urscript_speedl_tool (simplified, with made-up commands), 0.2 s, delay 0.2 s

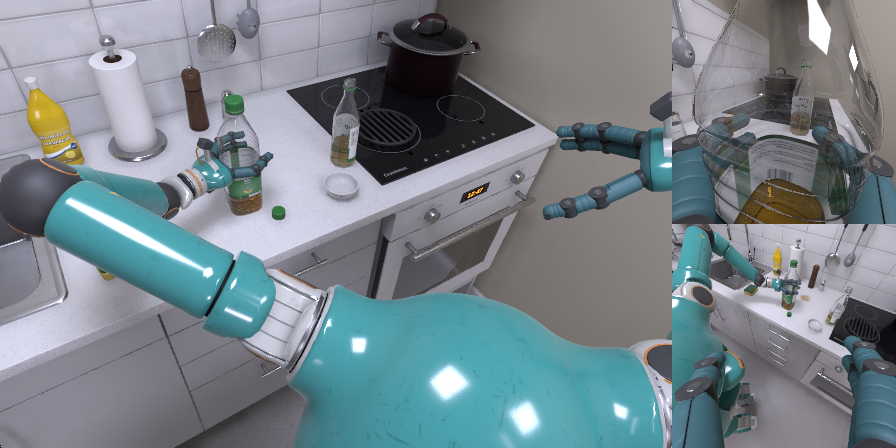R 328 358 462, -73 55 40, 40 -13 91, 126, tips 0 -75 146, 12 74 147, -12 74 147. L -140 599 792, 64 1 77, 77 0 -64, 65, tips 0 40 146, 12 -46 147, -12 -39 147. Camera 736, 5 72 69, 100 -7 0

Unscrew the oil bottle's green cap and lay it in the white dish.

right: speedl(in_tool([0.086, 0.061, 0.185, -0.02, -0.24, 0.54]), a=5)
right: rq_move(47)
right: set_thumb([0.000, 0.016, -0.003])
right: set_index([0.000, -0.017, -0.003])
right: set_middle([0.000, -0.017, -0.003])
left: speedl(in_tool([0.047, 0.049, 0.045, 0.00, -0.02, 0.04]), a=5)
left: rq_move(164)
left: set_thumb([0.000, -0.018, -0.002])
left: set_index([0.000, 0.015, -0.003])
left: set_middle([0.000, 0.016, -0.003])
